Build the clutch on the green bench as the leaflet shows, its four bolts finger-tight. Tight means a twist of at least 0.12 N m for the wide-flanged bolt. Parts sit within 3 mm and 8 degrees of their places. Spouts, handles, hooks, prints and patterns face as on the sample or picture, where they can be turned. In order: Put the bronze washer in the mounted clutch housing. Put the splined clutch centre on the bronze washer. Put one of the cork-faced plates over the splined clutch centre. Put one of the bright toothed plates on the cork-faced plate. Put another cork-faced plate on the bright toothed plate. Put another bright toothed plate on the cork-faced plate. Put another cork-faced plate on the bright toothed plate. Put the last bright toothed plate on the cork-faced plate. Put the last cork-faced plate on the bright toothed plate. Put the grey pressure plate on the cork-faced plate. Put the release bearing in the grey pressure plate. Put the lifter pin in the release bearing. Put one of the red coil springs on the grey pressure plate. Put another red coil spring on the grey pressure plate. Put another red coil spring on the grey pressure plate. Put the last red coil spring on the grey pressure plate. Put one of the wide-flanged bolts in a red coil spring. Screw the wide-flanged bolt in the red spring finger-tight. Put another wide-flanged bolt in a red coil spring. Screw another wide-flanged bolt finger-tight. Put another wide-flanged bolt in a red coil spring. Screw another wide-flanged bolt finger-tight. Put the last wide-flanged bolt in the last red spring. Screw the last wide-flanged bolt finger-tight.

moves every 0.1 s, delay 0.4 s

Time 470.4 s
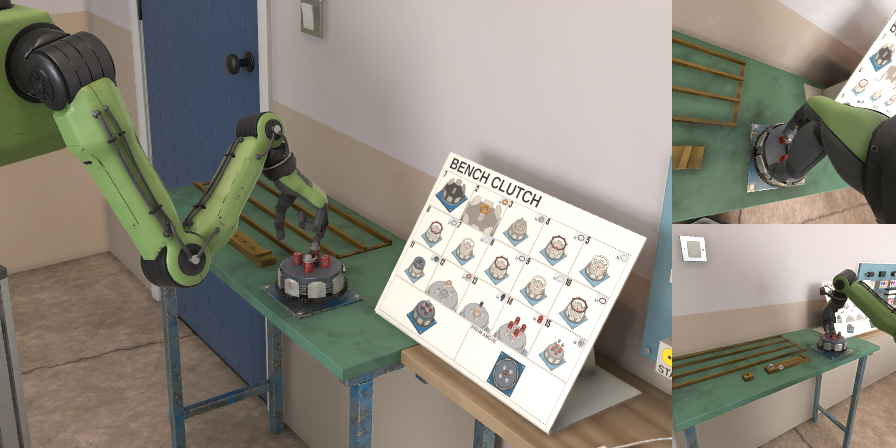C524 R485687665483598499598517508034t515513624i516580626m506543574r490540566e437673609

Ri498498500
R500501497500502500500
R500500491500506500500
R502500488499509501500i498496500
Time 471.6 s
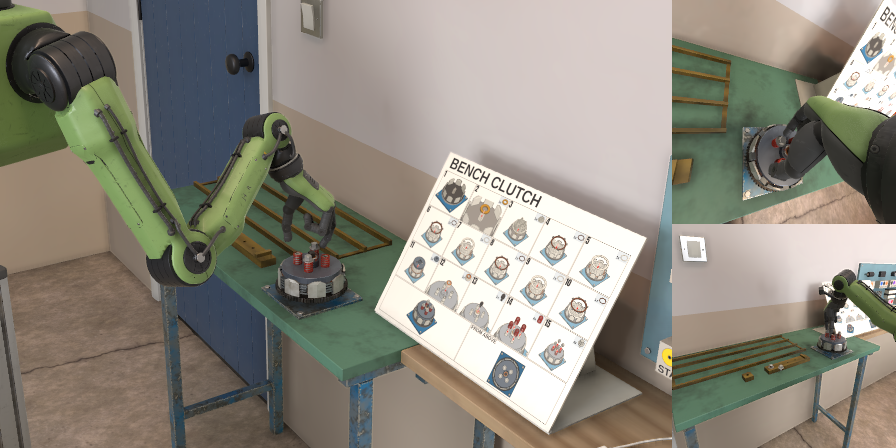C524 R488687664482598499598518503033t515513624i514579625m506543574r490540566e439672608

R504501486500511500500
R504502485499511500500
R506502491499507501500
R508500502500502500500
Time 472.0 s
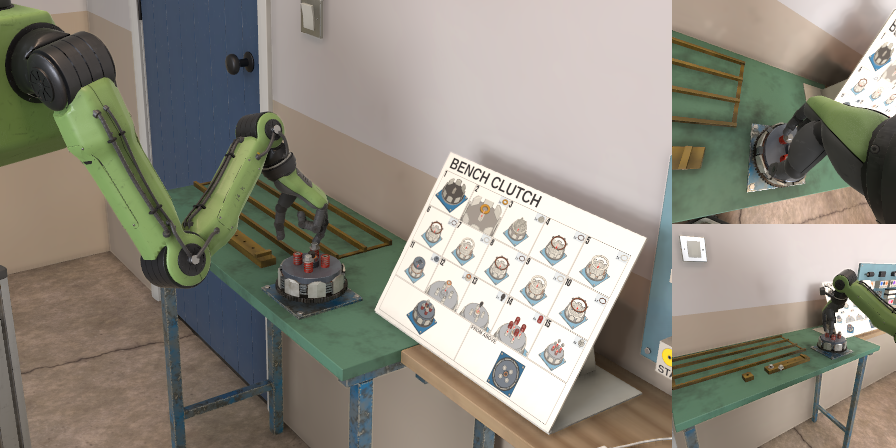C524 R485687665483599499598517508034t515513624i516580625m506543574r490540566e437673609

R505499513500493500500
R498499518500487500500
R491500511500488500500
R488500502
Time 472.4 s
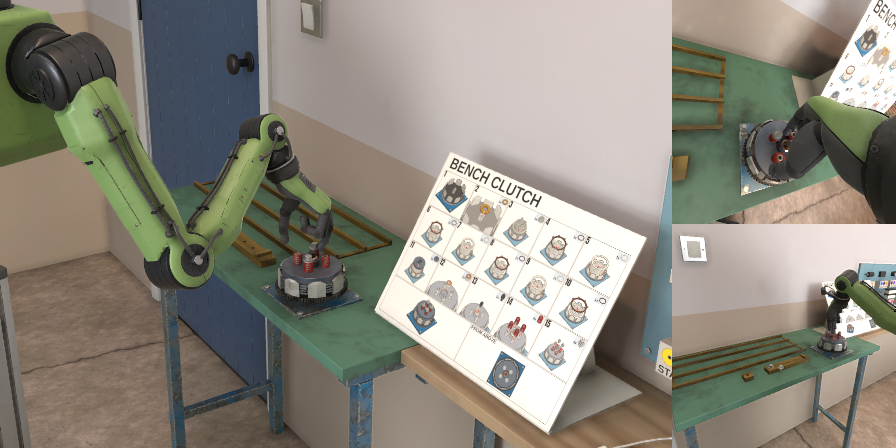C524 R488687661482598501598518496034t515513624i515581625m506543574r490540566e438672606

R494500494500502500500
R501500489500508500500
R504501486500511500500
R504501485499511500500
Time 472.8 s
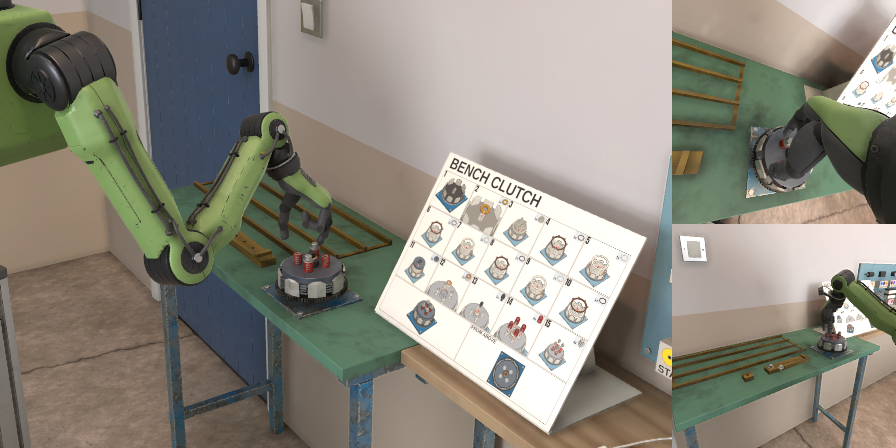C524 R486687666483598498598517510034t515513624i515580625m506543574r490540566e438672610

R506501492500507501500
R508500503500502500500
R504500513500493500500
R498500517500487500500
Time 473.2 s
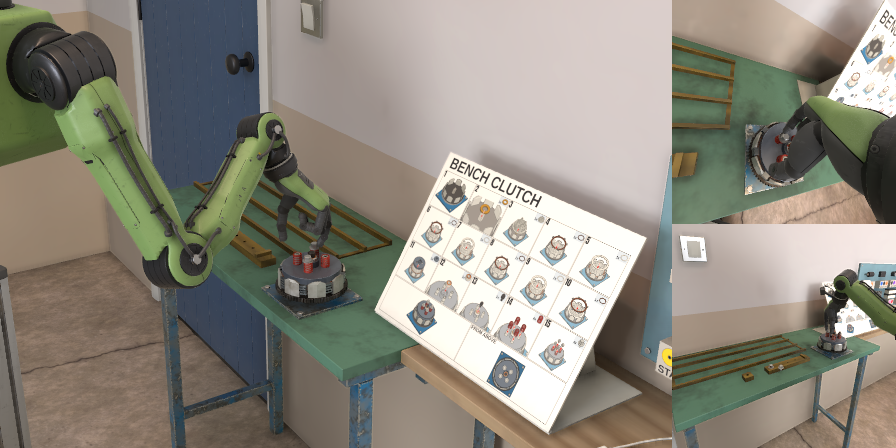C524 R487687663483599500599517500035t515513624i516583625m506543574r490540566e438672607

R491500511500488500500
R488499502500494500500
R494499494500502500500
R501500489500508500500
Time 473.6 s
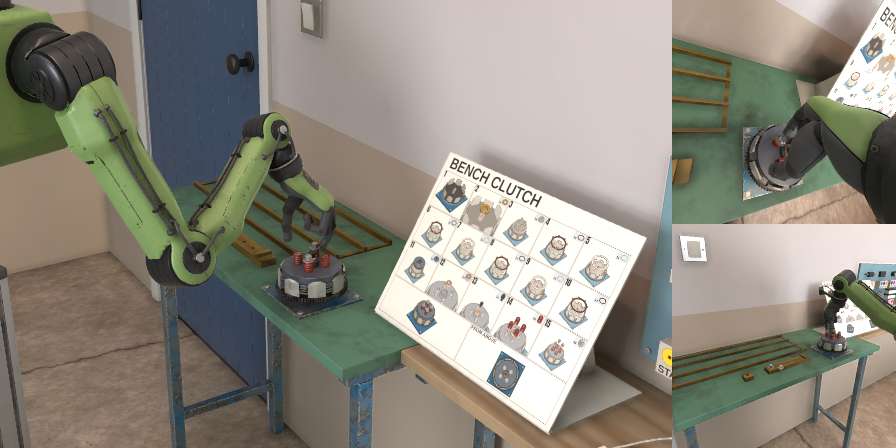C524 R488687664483598500598517503034t515513624i515580625m506543574r490540566e439672608

R504501486500511500500
R504501485499511500500
R506501492499508501500
R508500503500502500500
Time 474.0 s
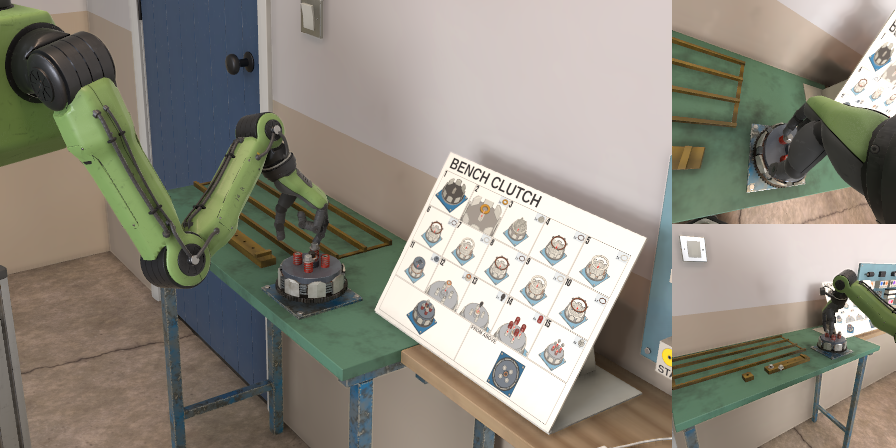C524 R485687665483599499598517508034t515513624i516580625m506543574r490540566e437673609

R504500514500493500500
R498500517500487500500
R491500511500488500500
R488499502500493500500
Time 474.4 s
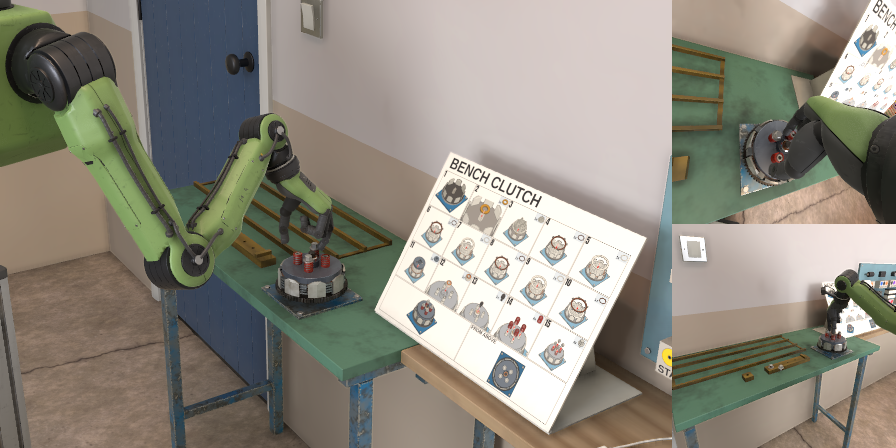C524 R488687661482598501598518496034t515513624i515581625m506543574r490540566e439672606

R494499494500502500500
R501500489500508500500
R504501486500511500500
R504501485500511500500
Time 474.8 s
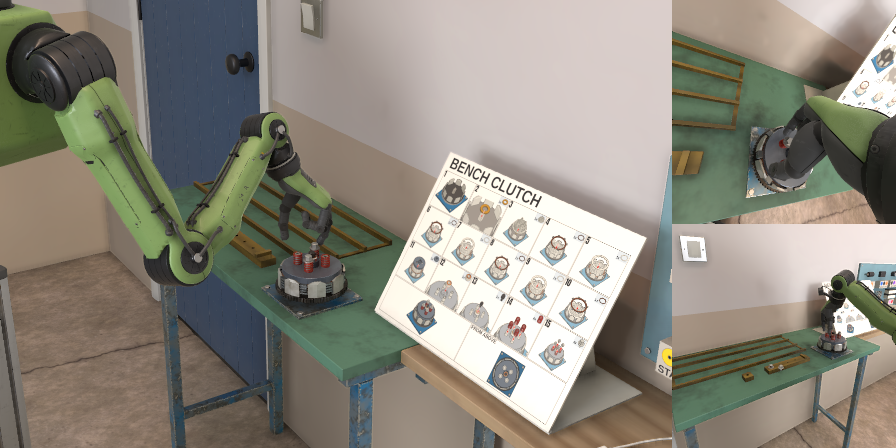C524 R486687666483598498598517510034t515513624i515580625m506543574r490540566e438672610

R506501491500508501500
R508500502500502500500
R505500513500493500500
R498500518500487500500
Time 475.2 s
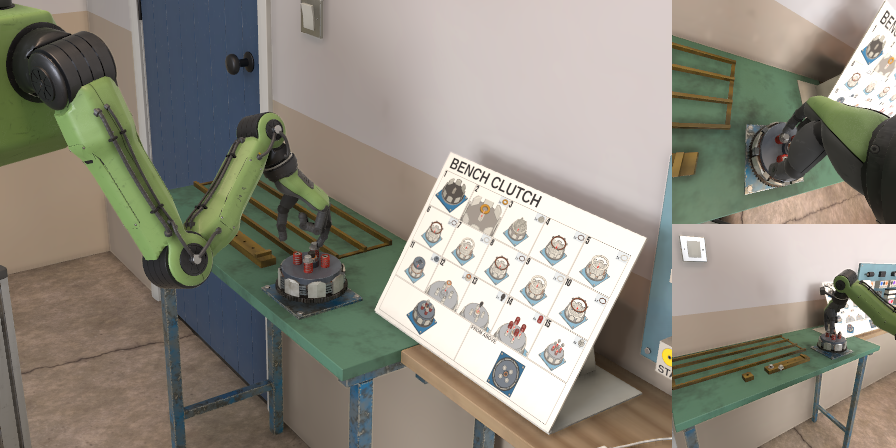C524 R486687663483599500599517500035t515513624i516583625m506543574r490540566e438672607

R490500511500488500500
R488499502500493500500
R494500494500502500500
R501500489500508500500
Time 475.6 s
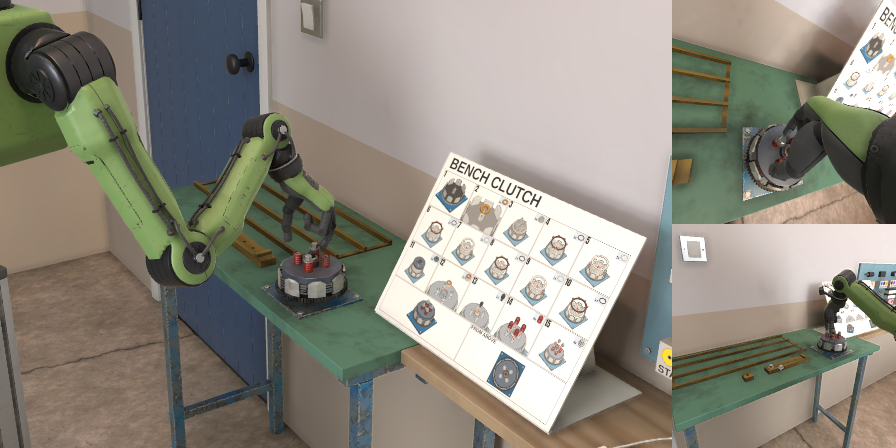C524 R488687664483599500598517503034t515513624i515580625m506543574r490540566e439672608

R504500486500511500500
R504501485499511501500
R506501491499508501500
R508500502500502500500
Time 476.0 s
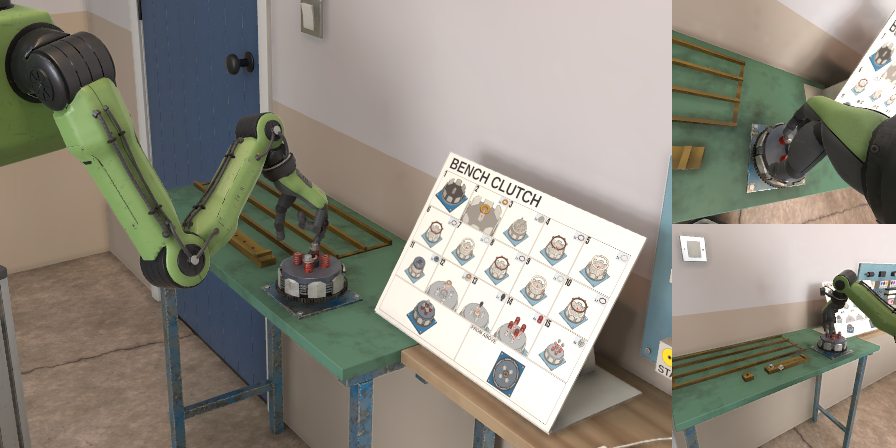C524 R485687665483599499598517508034t515513624i516580625m506543574r490540566e437673609

R505500514500493500500
R498500518500487500500
R491500511500488500500
R488499502
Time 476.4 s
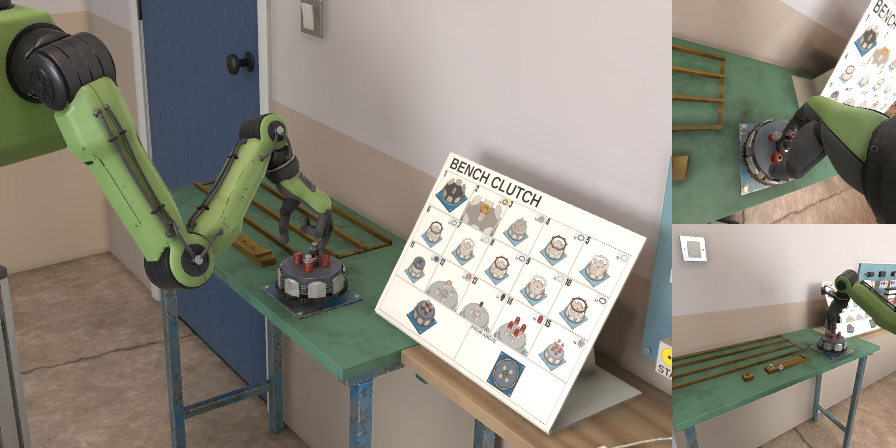C524 R488687661482598501598518496034t515513624i515581625m506543574r490540566e439672606

R494500494500502500500
R501500489500508500500
R504500486500511500500
R504501485500511500500
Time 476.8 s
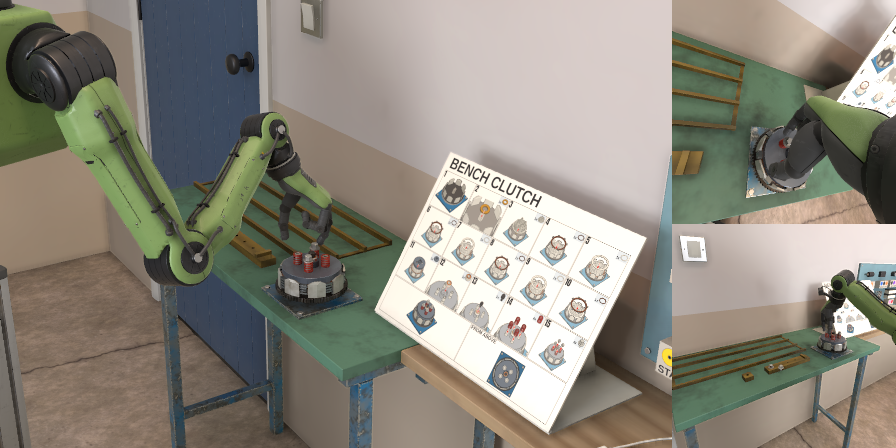C524 R486687666483598498598517510034t515513624i515580625m506543574r490540566e438672610

R506501491
R508500502500501500500
R504500514500493500500
R499500518500488500500
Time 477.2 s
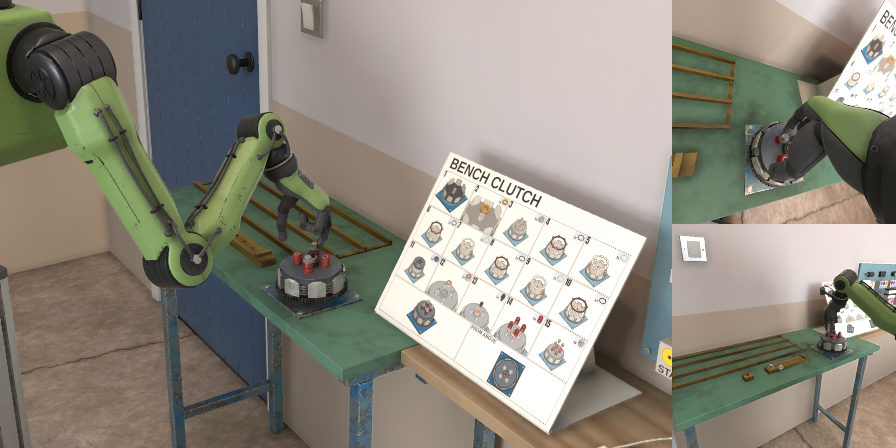C524 R487687663483599500599517500035t515513624i516583625m506543574r490540566e438672607

R497500511500491500500
hold
hold
hold
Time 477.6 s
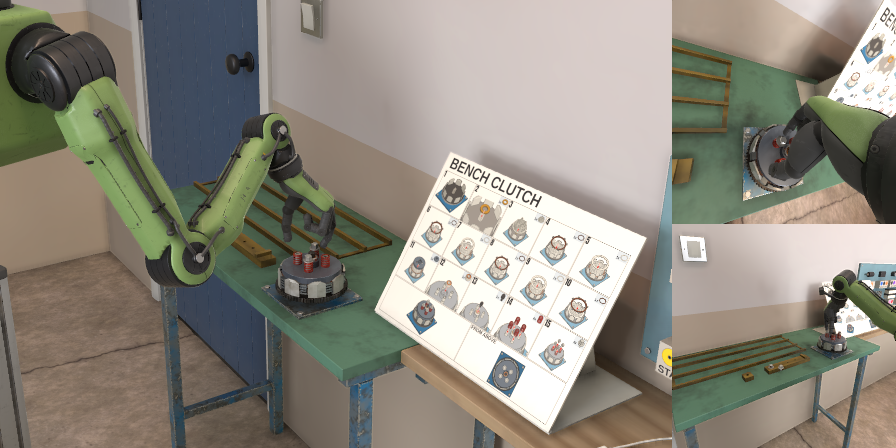C524 R488687665483599500598517503034t515513624i515580625m506543574r490540566e439672608

R494500500500498500500
R489500499500497500500
R493500494500501500500
R501500490500507500500
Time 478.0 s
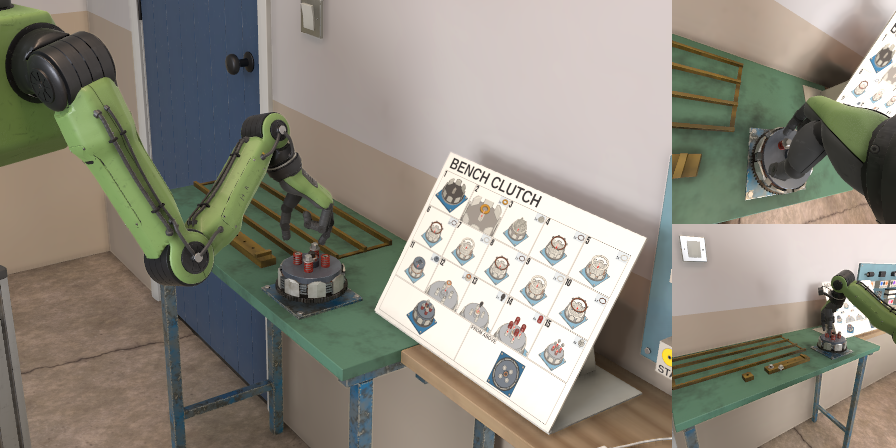C524 R488687666483599499598517508034t515513624i515580625m506543574r490540566e438672610

R504500486499511501500
R504501485499512501500
R506501491
R508500502i500497500
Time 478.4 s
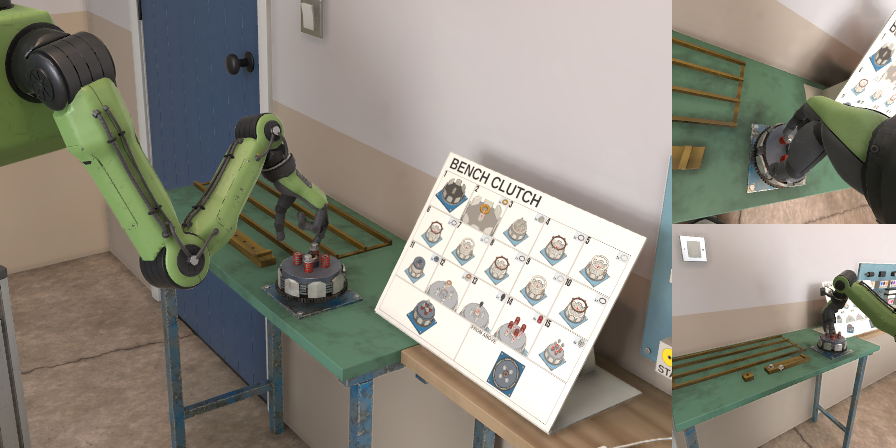C524 R485687665483599499598517508034t515513624i516581625m506543574r490540566e436673608

R505499513500494500500i500499500
R499500518500487500500
R491500512500488500500
R488499503500493500500
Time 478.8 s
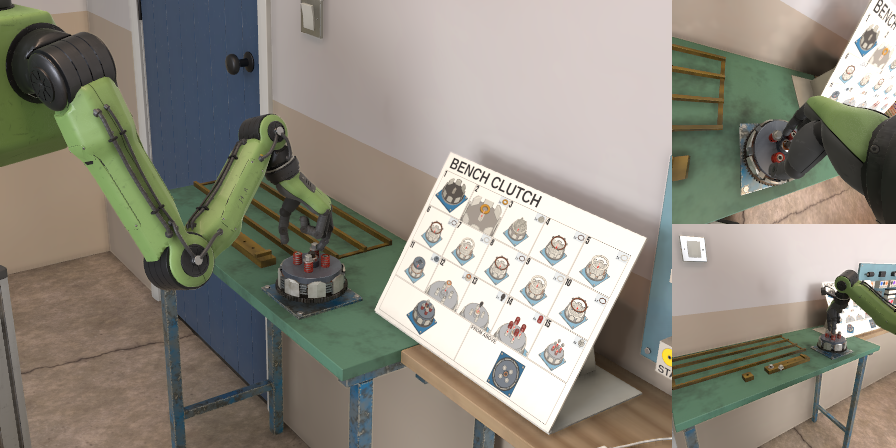C524 R488687661483598501598517496034t515513624i515581625m506543574r490540566e438672606

R493499494500501500500
R501501489500507500500
R504501486500511500500
R504501485500512500500i498501500
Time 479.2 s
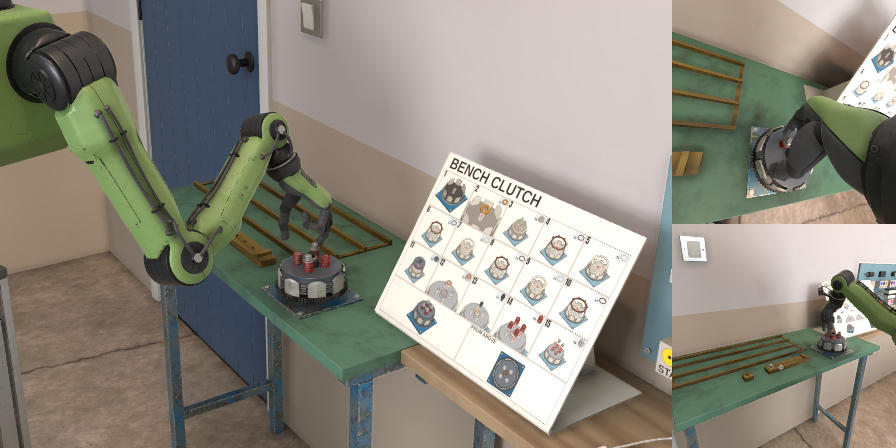C524 R486687666483598498598517510033t515513624i515580625m506543574r490540566e438672610

R506501490
R508500501
R505500513499494500500i500499500
R498500518499488500500
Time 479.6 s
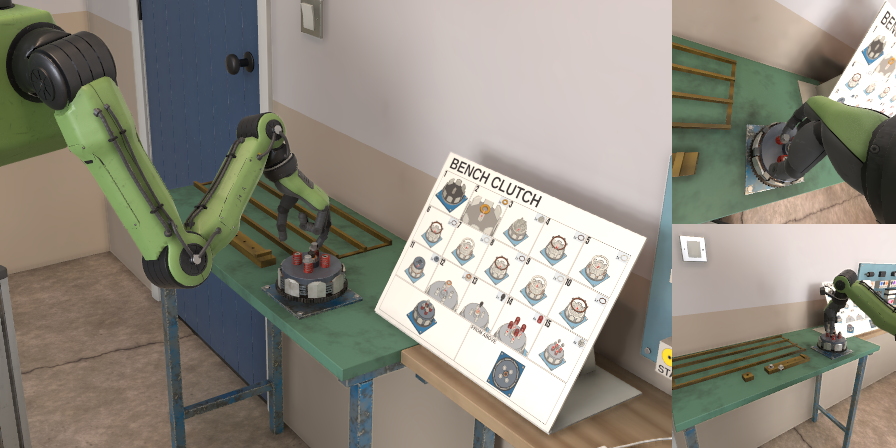C524 R486687663483599500599517501035t515513624i516583626m506543574r490540566e438672607

R491500512500488500500
R488499503500493500500
R493500494500501500500
R500500489500507500500
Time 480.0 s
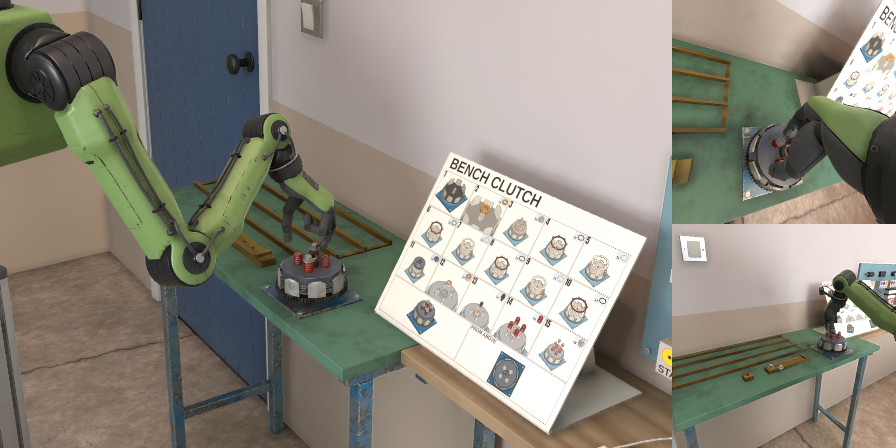C524 R488688664483598500598517502034t515513624i515580625m506543574r490540566e439672608

R504500487500511500500
R504501485499512500500
R506502490499508501500
R508500501500502500500
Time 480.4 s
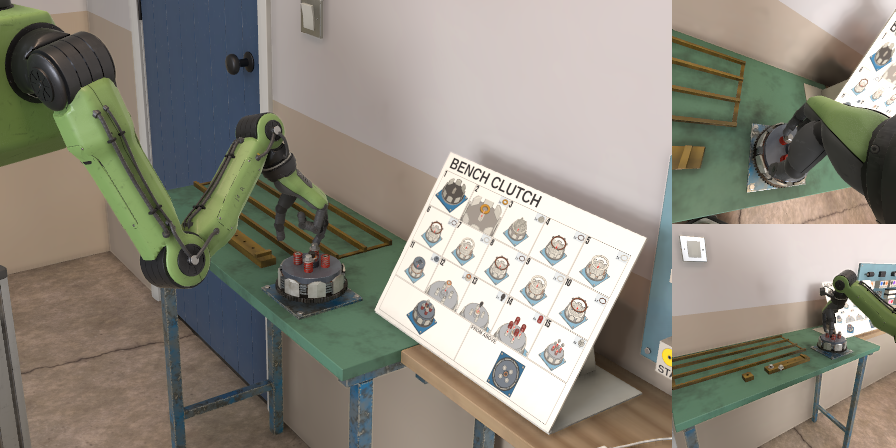C524 R485687665483599499598517508034t515513624i516580626m506543574r490540566e436673609

R505499513500494500500
R499500518500488500500
R491500512500488500500
R488500502500492500500
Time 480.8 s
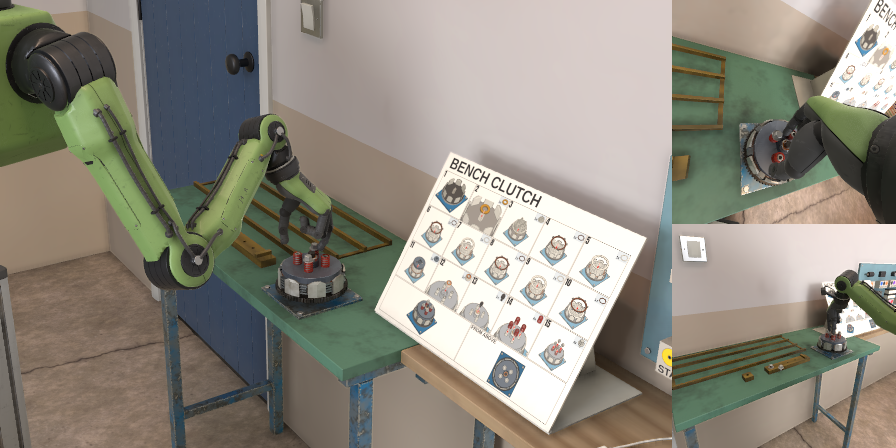C524 R488688661482598501598518496034t515513624i515580625m506543574r490540566e438672606

R493500494500501500500
R501500489500508500500
R504500486500511500500
R504501485500511500500
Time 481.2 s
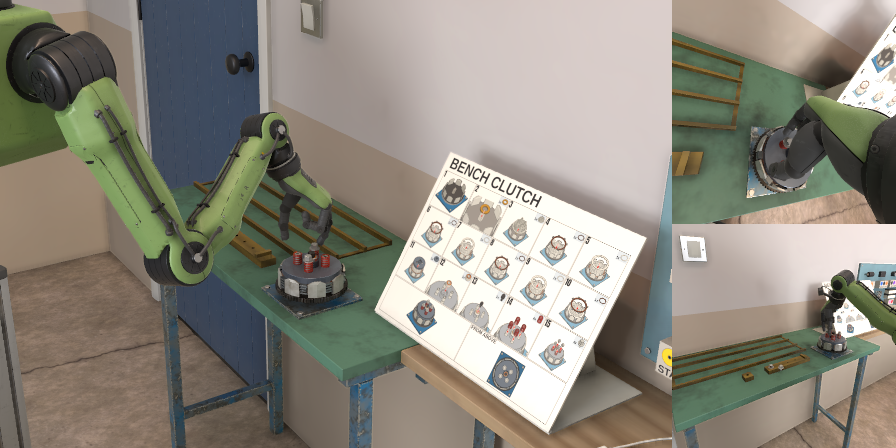C524 R486687666483598498598517510034t515513624i515580625m506543574r490540566e438672610

R505501492500508500500
R509500501i500498500
R508500507499499500500
R504500507499497500500
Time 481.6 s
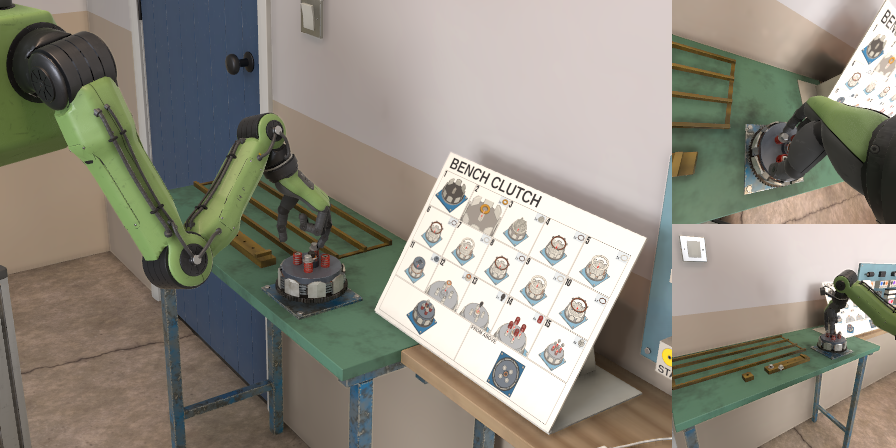C524 R487687662483599500599517501035t515513624i515583626m506543574r490540566e438672607

R500499503500498500500
R499499500
hold
hold
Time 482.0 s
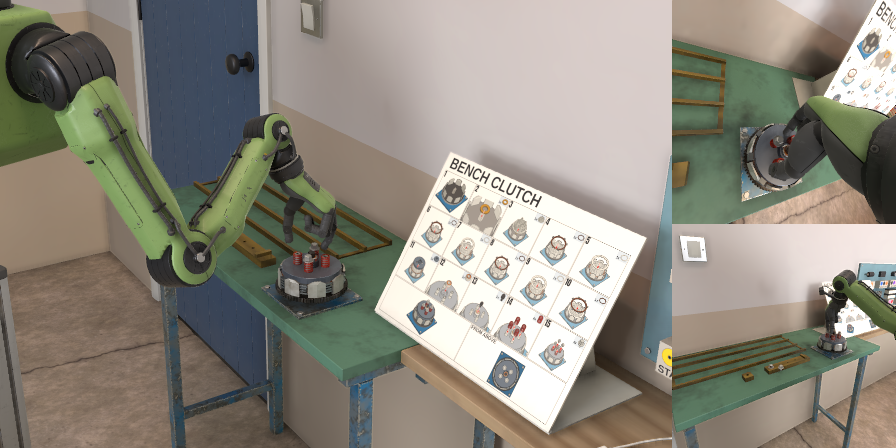C524 R489688663483598500598517497034t515513624i515580626m506543574r490540566e439672607

R501501501500495498500t500504500i500496500
R502501500500491495500t500512500i500488500
R503501500500490494500i500488500
R503501500501491494500t500511500i500494500
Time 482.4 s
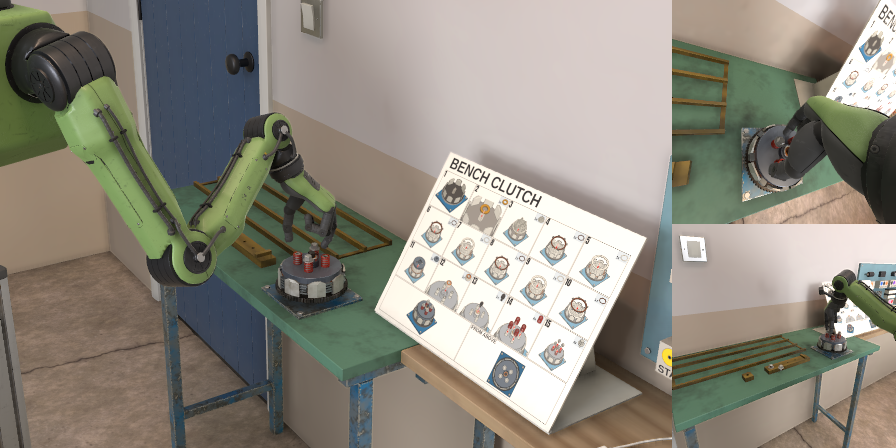C524 R489687663483598501598517498034t515513624i515580626m506543574r490540566e439672608

R502501501501493495500t500503500i500495500
R501501501501495496500t500503500
R501501500500496497500t500506498i501490498
R501501500500497497500t500502500i500499500
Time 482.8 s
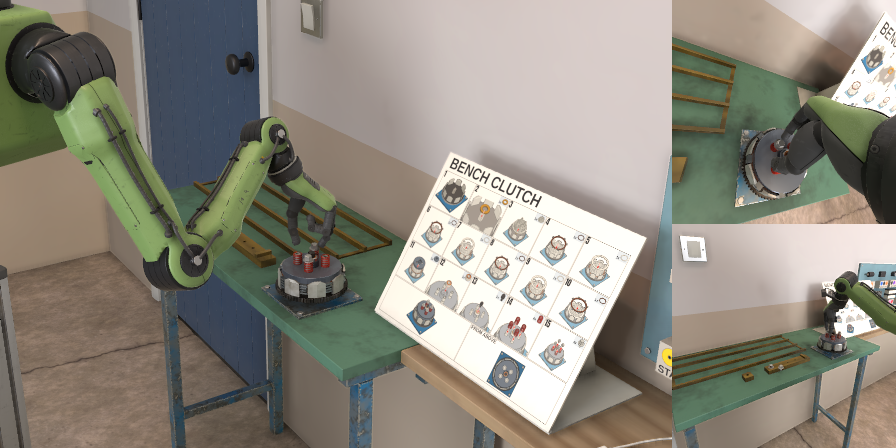C524 R490688663489599499599511510018t515524625i515569626m506543574r490540566e438672605

R502500500501497497500
R501500500501497497500
R501501500500496497500
R501501500500497497500
